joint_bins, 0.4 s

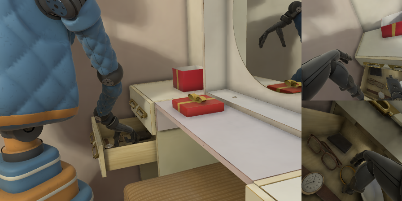R joints 50 -10 -109 39 -165 61 -59, 485 -3 479, 2 2 -100, 89 -45 0, 73, tips 17 2 124, 28 92 125, 6 92 125, -13 40 67. L joints 34 5 -28 127 -2 -114 35, 494 111 877, 2 -8 -100, -99 -12 -1, 96, tips 17 13 122, 29 -106 123, 6 -107 125, -18 -107 121. Torso joints 277. Camera -386 -868 1011, 76 60 -25, 60 -79 -7

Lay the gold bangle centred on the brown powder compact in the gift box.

122 117 127 102 128 114 125 195 128 128 128 128 128 128 128 128 128 128 128 128 128 128 128 127 128 128 128 255 128 128 128 128 128 128 128 128 128 128 128 128 128
